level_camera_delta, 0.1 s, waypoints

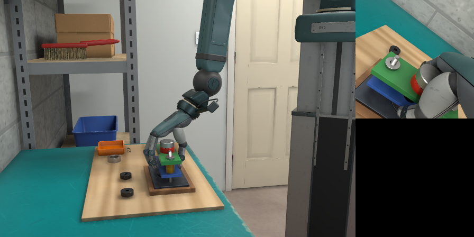R -30 299 856, 1 99 -16, -99 -1 -17, 42, tips 15 19 124, 24 75 125, 7 75 125. Base. Camera 350, 0 21 98, 100 1 0

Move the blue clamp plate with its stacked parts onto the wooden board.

R500475500500500501485t503537488i498479495m499481493 B500500500
